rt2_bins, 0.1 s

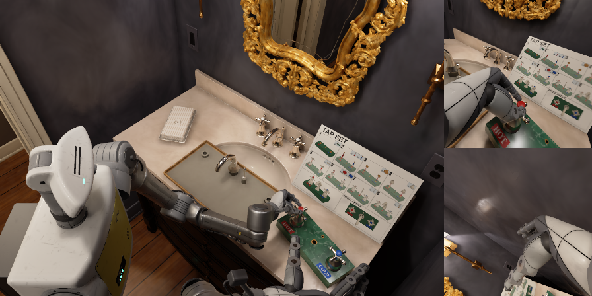R 583 -147 688, 50 85 -13, 86 -51 -3, 104, tips 9 -10 133, 25 112 135, 7 113 135, -11 113 131. L 678 303 145, 76 2 -65, 3 -100 0, 7, tips 16 -34 134, 17 -65 136, 7 -48 71, -11 -45 64. Base. Camera 402 -435 1288, -1 67 -74, 100 0 -1

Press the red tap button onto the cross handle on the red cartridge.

0 128 128 128 128 128 128 0 128 128 128 128 128 128 128 128 128 128 128 128 128 128 126 128 128 128 255 128 128 128 128 128 128 128 128 128 128 128 128 128 128 128
